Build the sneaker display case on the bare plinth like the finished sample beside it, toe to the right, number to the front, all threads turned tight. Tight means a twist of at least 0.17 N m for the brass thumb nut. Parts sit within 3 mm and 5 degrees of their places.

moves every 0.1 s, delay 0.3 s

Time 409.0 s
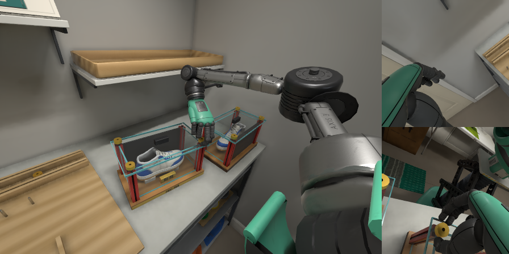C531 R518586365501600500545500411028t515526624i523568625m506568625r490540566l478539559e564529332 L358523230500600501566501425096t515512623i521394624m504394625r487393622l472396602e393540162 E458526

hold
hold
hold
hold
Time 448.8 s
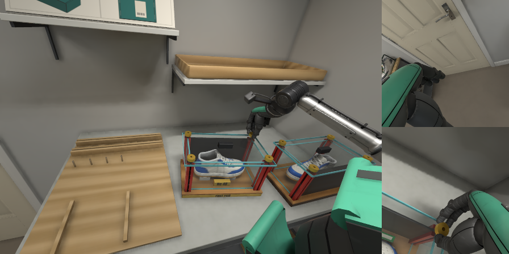C531 R567585378500600499511501599015t515531624i525560625m506562625r490541557l479541552e613555286 L358523230500600501566501425096t515512623i521394624m504394625r487393622l472396602e393540163 E458526

hold
R502499500499503500500
hold
hold
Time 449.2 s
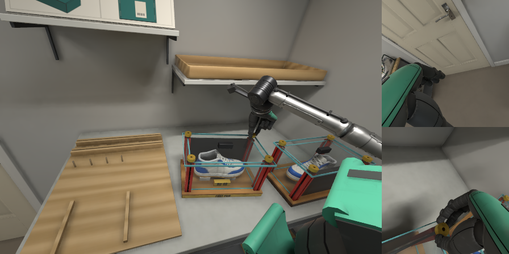C531 R567585378500600501571499570015t514531624i525560625m506562625r490542556l478542551e608550299 L358523230500600501566501425096t515512623i521394624m504394625r487393622l472396602e393540162 E458526

R501499500500498500500t501511497i498495498m500495498e499504499
R502498501500495500500t499500500i500501500m500500501
R502498500500489500500t500499500m500501500
R501497500500481500500t500499500i500502500m500502500
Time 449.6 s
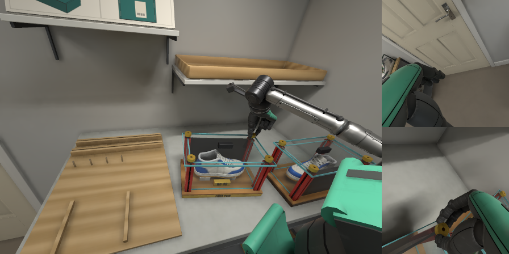C531 R567585378501600500573499568015t514531624i525560625m506562625r490542556l478542551e607549300 L358523230500600501566501425096t515512623i521394624m504394625r487393622l472396602e393540162 E458526

R501499500499467501500t500500499i500502500m500503499
R500499500499454501500t500499500i500503500m500503500e512513469
R501500499499447500500t500496499i500506500m500504500r500500503l500499503
R500500499500444500500r500499504e507515474
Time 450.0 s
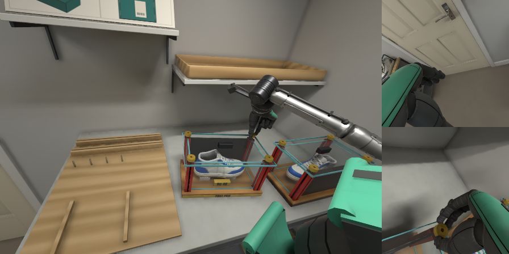C531 R567584378501600500563499578020t514528625i525562625m506563626r490542556l478542551e609551297 L358523230500600501566501425096t515512623i521394624m504394625r487393622l472396602e393540162 E458526

R500500500500444501500t500498500i499504500r500497504l501498506
R500499500500444502500t501500500r500499505l500499504
R501500500500445501500l500500503e497506506
R500499500500445501500r500500504l500500502
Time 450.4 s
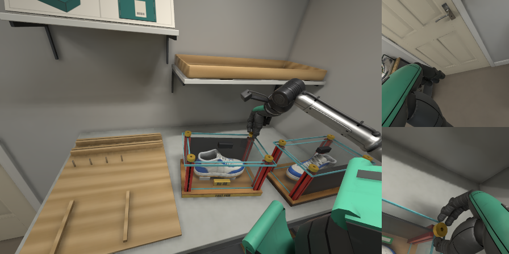C531 R567584378502600499501501600028t514525624i525567625m506567626r490542558l478541553e613555286 L358522230500600501566501425096t515512623i521394624m504394625r487393622l472396602e393540163 E458526

R500500500500445501500t500501500r500500502
R500499500500445501500r500500502e487493534
R500499500500444501500r500500502l500500501
R500500500500444500500
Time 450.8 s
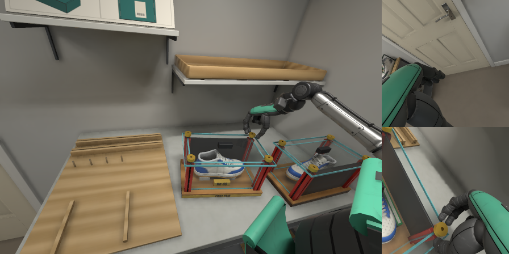C531 R567584378502600499432502573029t515525624i524568625m506568626r490541563l478540557e612557287 L358523230500600501566501425096t515512623i521394624m504394625r487393622l472396602e393540163 E458526

R500501500500445500500
R500502500500449500500
R500501500500466500500l501499501
hold
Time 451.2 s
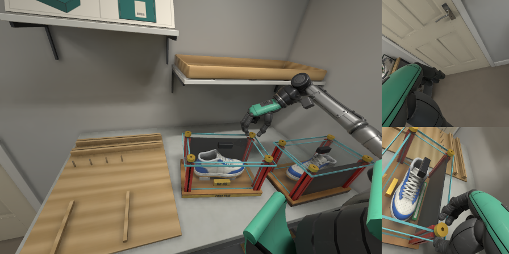C531 R567584378501600499400501505028t515525624i524568625m506568626r490540566l478540559e606553301 L358523230500600501566501425096t515512623i521394624m504394625r487393622l472396602e393540162 E458526

R501500499
hold
R501500500500500500500
R500500500
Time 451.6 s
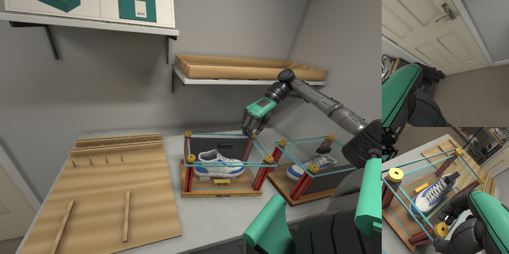C531 R567584378501600500409500457028t515525624i524568625m506568626r490540566l479539559e599546311 L358523230500600501566501425096t515512623i521394624m504394625r487393622l472396602e393540162 E458526

hold
Rt500504500i500495500m500494500
R500499500500501500500
Rt500504500i500495500
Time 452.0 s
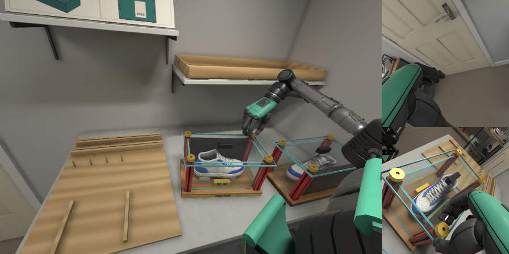C531 R567584378501600499410500457028t515525624i524568625m506568626r490540566l479539560e599546311 L358523230500600501566501425096t515512623i521394624m504394625r487393622l472396602e393540163 E458526

R500500500500501500500t500504500i500495500m500499499
R500500500500504500500t500499500i500495500
R500500500500508500500i500495500
R500500500500520499500t500505499i499498499m500497499r500500499
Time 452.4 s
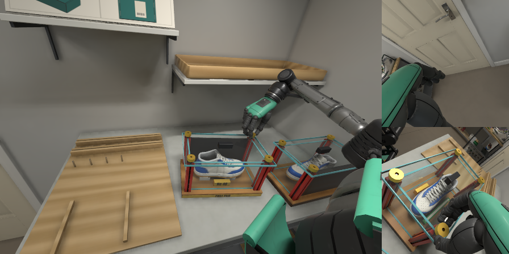C531 R567584378501600499409500458021t515528624i524564625m506564626r490540566l479539560e599547311 L358523230500600501566501425096t515512623i521394624m504394625r487393622l472396602e393540163 E458526

R500500500500537499500t501513497i499495498m500493498r500500497l500501498e519517472
R501500501500551500500t502520495i498492497m500490497l501500497
R500500501501556501500t502519494i498491497m500489496r500500497e522524458
R500500501501557500500t502519493i498490496r500500497l501500497
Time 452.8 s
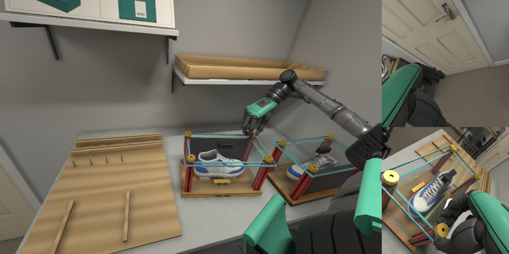C531 R567584378501600499405501470019t515528624i524560626m506564625r490540566l479539560e601548309 L358523230500600501566501425096t515512623i521394624m504394625r487393622l472396602e393540163 E458526

R500500501501557500500r500500497
R500500501501557500500m499489495r500500497l500500498e512506467
R500500501501556501500t501519494r500500497l500500498
R501500501500556501500e504497488
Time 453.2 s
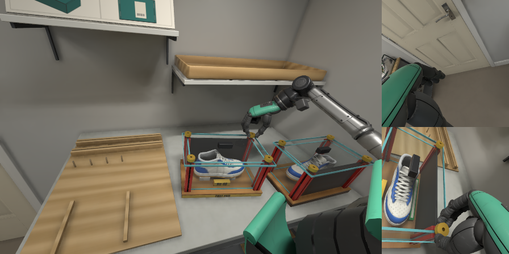C531 R567585378502600499409502541016t516531624i524561625m507563625r490540563l479539556e609556294 L358523230500600501566501425096t515512623i521394624m504394625r487393622l472396602e393540163 E458526

R501500501500556500500i498491497r500501497l500501498
R501500501500557500500e497491511
R501500501501557500500
R501500501501557500500r499501499l500501499
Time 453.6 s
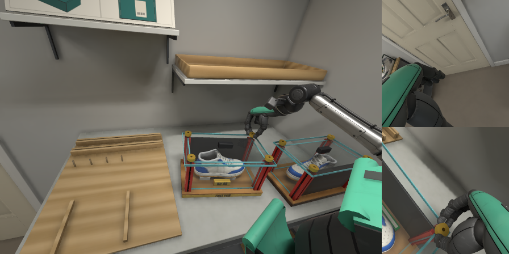C531 R567584378501600499463501593016t516531624i524560625m506562625r490540559l479539554e613556283 L358522230500600501566501425096t515512623i521394624m504394625r487393622l472396602e393540163 E458526

R501499501500557500500
R501499500500546500500
R501499500500525499500t500519493r500501499l500501499
hold
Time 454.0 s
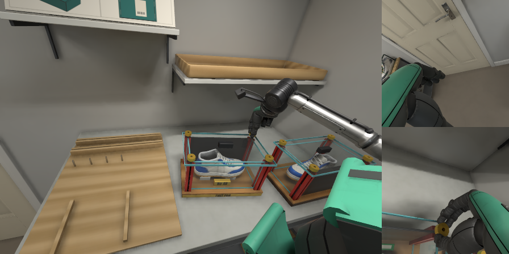C531 R567584378500600500539500592016t516531624i524560625m506562625r490541557l479540552e612551290 L358522230500600501566501425096t515512623i521394624m504394625r487393622l472396602e393540163 E458526

hold
R501499499500498500500t500515495i499494498m500492497r500501499
R501499500500495500500t500505499i500498499m500497499r499500500e502505496 Le500500501
R501498500500489500500t500499500i500501500m500501500r500499500
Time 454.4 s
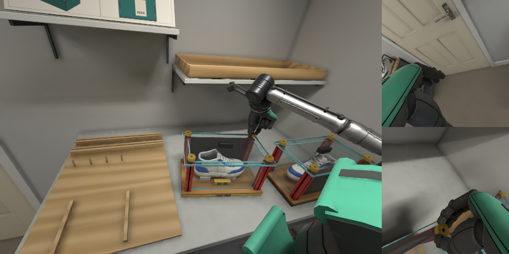C531 R567584378501600500573500568016t515530624i523560625m506562625r490542556l478542551e608548299 L358522230500600501566501425096t515512623i521394624m504394625r487393622l472396602e393540162 E458526

R501497500500481501500t500499500i500501500r500499501
R501498499500466501500t500499500i500502500m500502500
R500499499499453501500t499499500i500502500m500503500e513512467
R500499499500446500500t499497500i500504500m500504500
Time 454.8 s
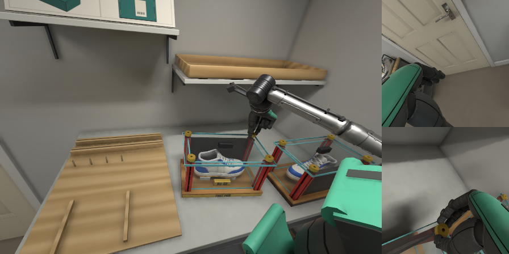C531 R567584378501600500569499573018t516529624i524561625m506563625r490542556l478542551e608550298 L358522230500600501566501425096t515512623i521394624m504394625r487393622l472396602e393540163 E458526

R500499500500444501500e508514473
R500499500500444501500t500498500i500503500l500499501
R500499500500444501500i500503500m500501500r500500503l501498503e500510495
R500499500501444501500m500501500r500499504l501497504
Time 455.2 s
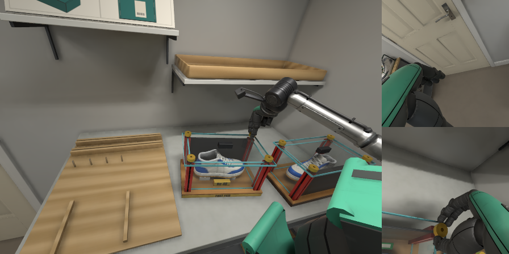C531 R567584378501600498520501598023t516527624i524564625m506566625r490541557l478542551e612553288 L358522230500600501566501425096t515512623i521394624m504394625r487393622l472396602e393540163 E458526

R500500500501444502500l501499505
R500500500500445502500r500499506l500499503e491498525
R500499500500445501500l500500502
R500500500500445500500r500500504l500500502
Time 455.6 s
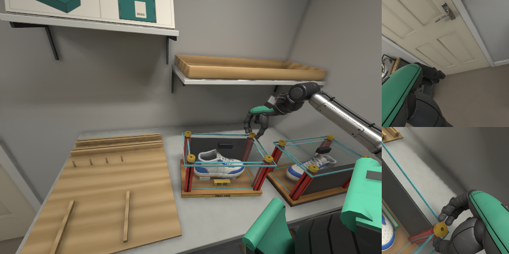C531 R567584378502600498446502584028t515525624i524567625m506568625r490541559l479540554e613557285 L358523230500600501566501425096t515512623i521394624m504394625r487393622l472396602e393540163 E458526

R500500500500445500500t500501500
R501501500500445500500r500500501l500500502
R501501500500448500500
R500501500500466500500
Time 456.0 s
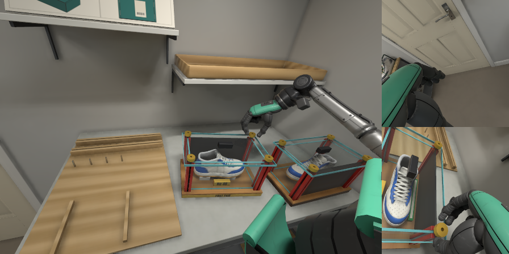C531 R567584378501600499403501524028t515525624i524568625m506568625r490540565l478539557e608554297 L358522230500600501566501425096t515512623i521394624m504394625r487393622l472396602e393540163 E458526

Rl501500501
hold
R501499499500500500500
hold
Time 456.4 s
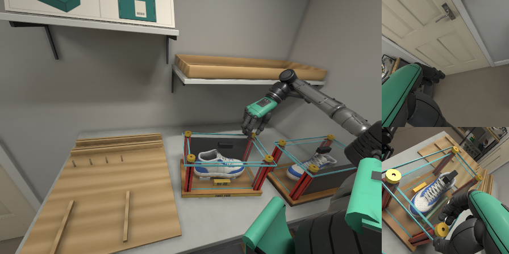C531 R567584378501600499409500459028t516526624i524568625m506568625r490540566l478539559e599546311 L358522230500600501566501425096t515512623i521394624m504394625r487393622l472396602e393540163 E458526

R500500500
Rt499505500i500496500m500495500
R501500500500501499500
hold
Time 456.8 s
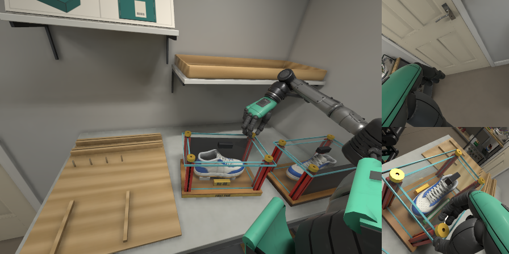C531 R567584378501600499410500457028t516526624i524568625m506568625r490540566l479539560e599546312 L358522230500600501566501425096t515512623i521394624m504394625r487393622l472396602e393540163 E458526

Rt500499500i500496500m499500500
R500500499500504500500t500499500
R500500500500508500500i500496500
R500500500500520500500t501505499i499499500m500497499
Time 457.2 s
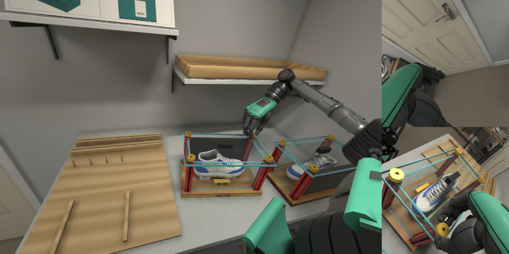C531 R568584378501600499409501458021t515529625i524564625m506565625r490540566l479539560e599546311 L358522230500600501566501425096t515512623i521394624m504394625r487393622l472396602e393540163 E458526

R500500500500537500500t501512497i499497499m501494498r500501498l500500498e519517471
R500500500501551500500t501511497m501495498r500500497
R500500501501556500500i499495498l501500497e523523456
R500499501501557500500t501511497i499495498m499494498r500500497
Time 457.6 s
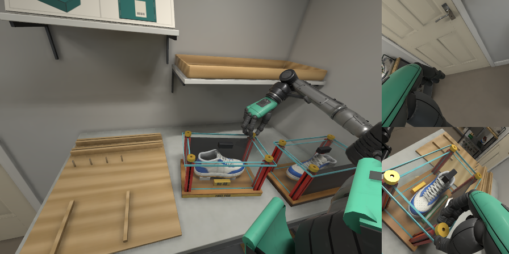C531 R567584378502600499405501470021t515528625i524562626m505565625r490540566l479539560e601547309 L358522230500600501566501425096t515512623i521394624m504394625r487393622l472396602e393540163 E458526

R500499501501557501500t501512496i499493497m499492497r500500497l501501497e515514461
R500499501501557501500t501514496m499491497
R500499502501556501500t501517495i499492498r500500497l500500498e508501476
R500500502501556500500t501519494i498491498m500490496l500500498
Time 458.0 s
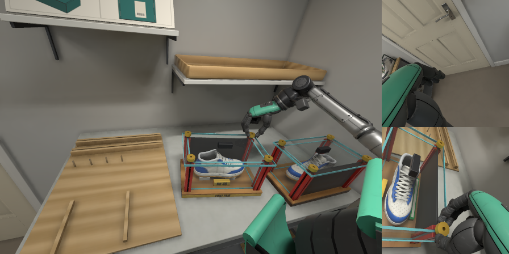C531 R567584378502600499409502541017t515531624i524562625m507564625r490540563l479539557e610555294 L358523230500600501566501425096t515512623i521394624m504394625r487393622l472396602e393540163 E458526

R501499502500557500500r500501497l500500498
R501500502500557500500t501520493i498491497l500501498e498490511 Le500499500
R501500501500557500500m499490496r500501498l500501498
R502500501501557499500
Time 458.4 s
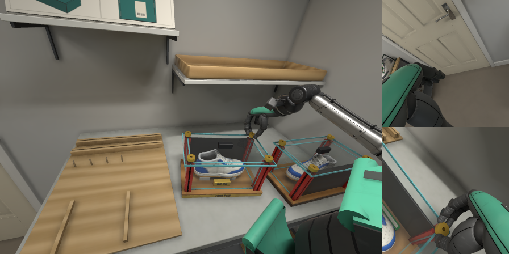C531 R567585378501600499463501593016t515531624i524561625m506563625r490540560l479540554e613556283 L358523230500600501566501425096t515512623i521394624m504394625r487393622l472396602e393540163 E458526

R502500501500557499500r499501499l500501499
R502499500500546499500
R502499500500525499500
R502499500500508500500i499492497r500501499
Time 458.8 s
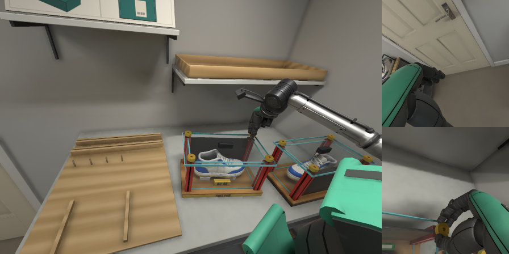C531 R567584378500600500539500592016t515531624i523561625m506563625r491541557l479541552e612551290 L358522230500600501566501425096t515512623i521394624m504394625r487393622l472396602e393540163 E458526

hold
hold
R501500500500500500500
hold
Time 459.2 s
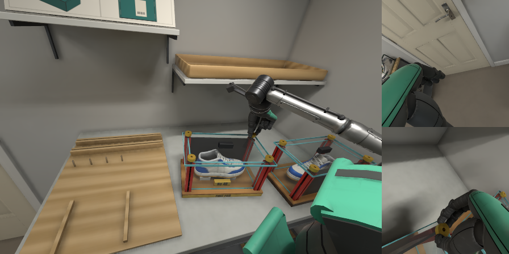C531 R567584378501600501573499568016t515531624i523561625m506563625r490542557l478542551e608548299 L358522230500600501566501425096t515512623i521394624m504394625r487393622l472396602e393540162 E458526

hold
hold
R501500500500500500500
hold
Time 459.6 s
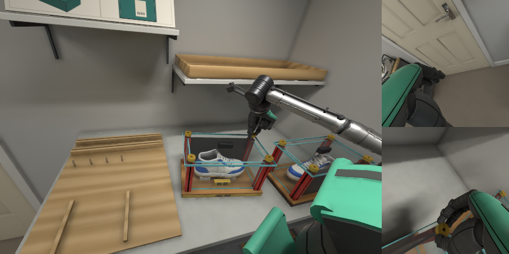C531 R567584378501600501573499568016t515531624i524560625m506563625r490542556l478542551e608548299 L358522230500600501566501425096t515512623i521394624m504394625r487393622l472396602e393540163 E458526

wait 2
Rt502519494i499493498r500501500
R502499500499498500500t501509497i499497499m500495498
R503498500499494500500t500499500i500501500m500500501r500499500
R503498500499488500500m500501500r500499500
R502498499499481500500t500499500i500502500m500502500
R501498499499467501500t499500500i500502500m500503500
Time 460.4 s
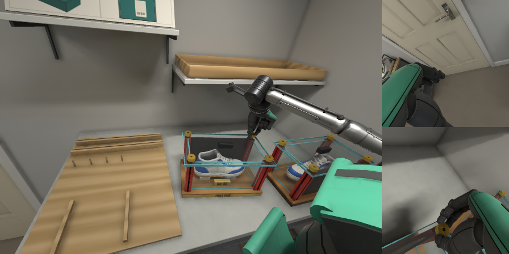C531 R567584378501600501573498568016t515531624i524561625m506563625r490543556l478542551e608548299 L358522230500600501566501425096t515512623i521394624m504394625r487393622l472396602e393540163 E458526

R500499499499454501500t499499499i500504500m500504500e513510468
R501499499499446500500
R500500500499444500500e508513473
R500500500500443501500t500499500i500502500r500498502l500499503
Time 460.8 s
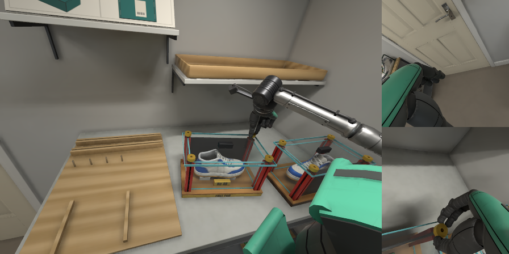C531 R567584378501600500553500585022t515527625i524563625m506564625r490542556l478542551e611549294 L358522230500600501566501425096t515512623i521394624m504394625r487393622l472396602e393540162 E458526

R500500500500443502500i500502500m500501500r500499506
R500499500500444501500r500500505l501498506e497507506
R500499500500444501500r500500504
R500499500500444501500l500500503
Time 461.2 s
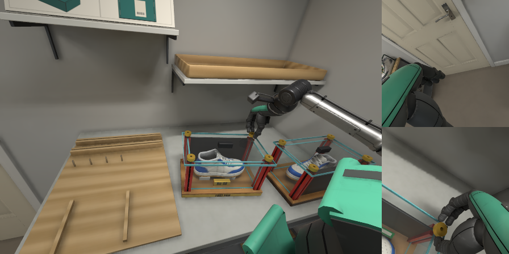C531 R567584378502600498482502598026t515526624i524566625m506567625r490541557l478541552e614553284 L358522230500600501566501425096t515512623i521394624m504394625r487393622l472396602e393540163 E458526

R500500500500445502500r500500502l500500502
R500500500500445501500r500500502l500500502e483491538
R500500500500445500500
R501501500500445500500r500500502
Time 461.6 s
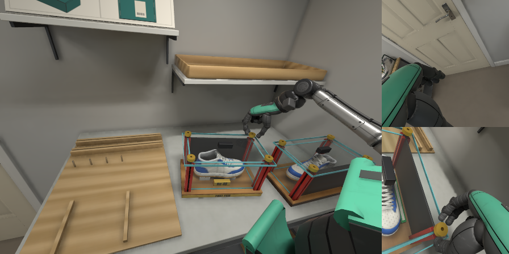C531 R567584378502600499419502558028t515526624i524567625m506568625r490541562l479539557e612554289 L358522230500600501566501425096t515512623i521394624m504394625r487393622l472396602e393540163 E458526

R501502500499448500500r500500502
R500501500499466500500
hold
R501500499500498499500i500501500
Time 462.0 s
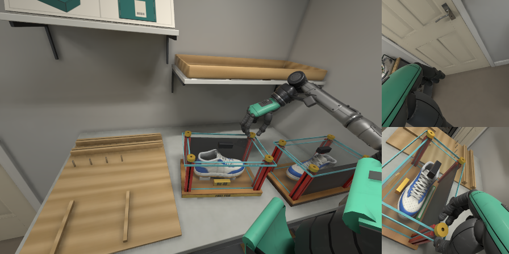C531 R567584378501600499401501486028t515526624i524567625m506568625r490541564l479539559e604549305 L358522230500600501566501425096t515512623i521394624m504394625r487393622l472396602e393540162 E458526

hold
hold
R500500500500500500500
Rt500502500i500499500m500498500
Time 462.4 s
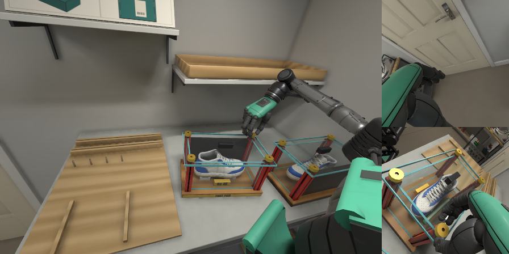C531 R567584378501600499409501457028t515526624i524568625m506568625r490541566l479539559e599546311 L358522230500600501566501425096t515512623i521394624m504394625r487393622l472396602e393540162 E458526

R500500500t500504500i500497500m500495500
R500501500500501500500
Rt500503500i500497500m500495500
R500500500500502500500t500503501i500497501m500501500
